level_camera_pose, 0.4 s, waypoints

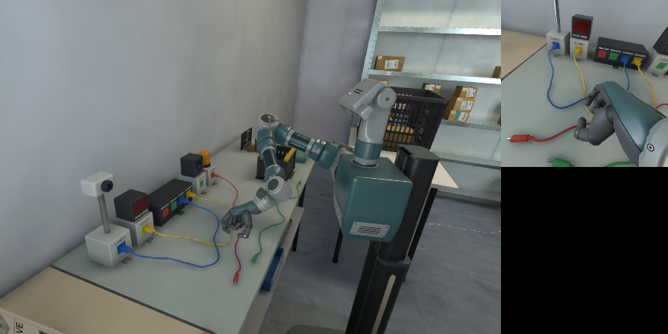R -27 577 747, -23 87 -43, -89 0 46, 15, tips 18 26 107, 18 68 108, 6 44 74, -10 40 66, -21 40 59. Base. Camera 630, 2 39 92, 100 -5 0
R493644437477587457411500546015t500500500i500500500m500500500r500500500l500500500 B500500500

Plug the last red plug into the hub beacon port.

R498651409494587452401501514015
